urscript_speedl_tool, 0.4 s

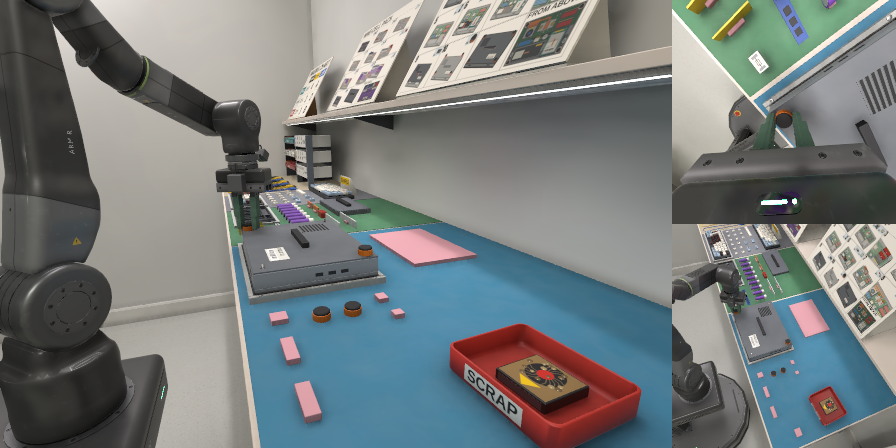R -201 193 797, 0 100 0, 97 0 -22, 24. Base. Camera 256, -1 24 97, 100 3 0

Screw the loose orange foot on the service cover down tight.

speedl(in_tool([0.000, 0.000, 0.000, 0.00, 0.00, 0.00]), a=5)
rq_move(166)
set_base([0.000, 0.000, 0.000])
